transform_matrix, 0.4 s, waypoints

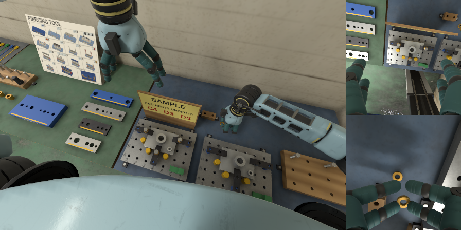R 437 -196 50, 2 0 -100, -100 -5 -2, 5, tips 19 -10 109, 19 10 109, -19 13 111, -19 -13 111. L 362 142 396, 0 0 -100, 0 -100 0, 112, tips 19 66 131, 19 -66 131, -19 -66 131, -19 66 131. Base. Camera 119 9 653, 48 7 -87, 15 -99 0
right matrix: 0.049 -0.999 0.018 0.437 -0.999 -0.049 0.002 -0.196 -0.001 -0.018 -1.000 0.050; gripper: 0.005; thumb: 0.019 -0.010 0.109; index: 0.019 0.010 0.109; middle: -0.019 0.013 0.111; ring: -0.019 -0.013 0.111
left matrix: 1.000 0.001 -0.003 0.362 0.001 -1.000 -0.002 0.142 -0.003 0.002 -1.000 0.396; gripper: 0.112; thumb: 0.019 0.066 0.131; index: 0.019 -0.066 0.131; middle: -0.019 -0.066 0.131; ring: -0.019 0.066 0.131
base: 0.000 0.000 0.000

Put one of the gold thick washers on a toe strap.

right matrix: 0.003 -1.000 -0.002 0.337 -1.000 -0.003 -0.001 -0.185 0.001 0.002 -1.000 0.071; thumb: 0.019 -0.011 0.109; index: 0.019 0.011 0.109; middle: -0.019 0.005 0.105; ring: -0.019 -0.004 0.105
left matrix: 1.000 0.001 -0.003 0.362 0.001 -1.000 -0.001 0.143 -0.003 0.001 -1.000 0.396
